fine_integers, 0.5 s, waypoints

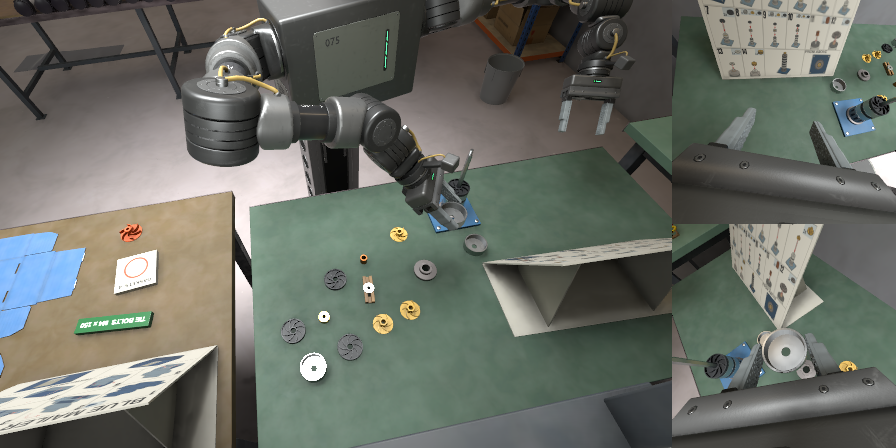R 539 23 218, 47 53 -71, 75 -66 1, 58. L 460 464 215, 58 -41 -71, -57 -82 0, 76. Base. Camera 845 -352 790, -55 20 -81, 41 91 -5
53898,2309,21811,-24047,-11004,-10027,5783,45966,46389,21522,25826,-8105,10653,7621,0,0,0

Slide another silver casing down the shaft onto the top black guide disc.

43100,13912,28395,-21376,-14243,-8854,4801,45960,46406,21540,25819,-8104,10660,7621,-15,0,1
